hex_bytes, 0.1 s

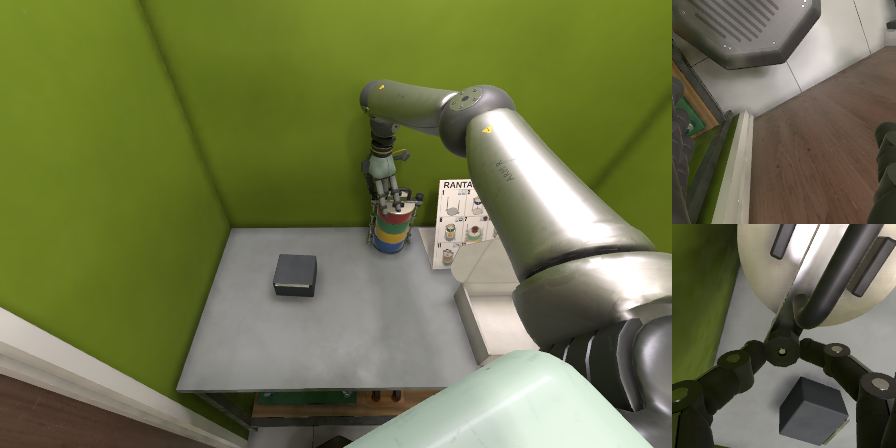R 123 547 658, 0 100 -1, 45 0 -89, 19, tips 0 -20 145, 23 88 140, 0 16 146, -23 89 140. L -224 783 -62, 9 98 -20, -52 -12 -85, 126, tips 0 76 145, 23 -74 147, 0 -74 147, -23 -74 147. Base. Head -24 46. Camera 1598, 0 72 69, 100 0 0

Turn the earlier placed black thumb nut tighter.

80080080081980693EF87800800800800800800800800800800800800800800800800800800000800800800800800800800800800800800800800800800800800
